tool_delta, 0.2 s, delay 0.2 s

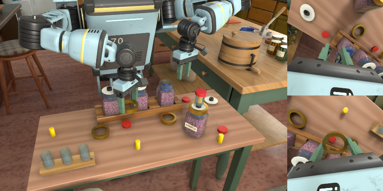R -57 492 699, 0 100 -1, -55 -1 -84, 72. L 180 460 890, -1 100 -1, -79 -2 -61, 37. Base. Camera 627, 0 54 84, 100 0 0

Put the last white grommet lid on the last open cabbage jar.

R476427460501500471488 L540412533501500499500
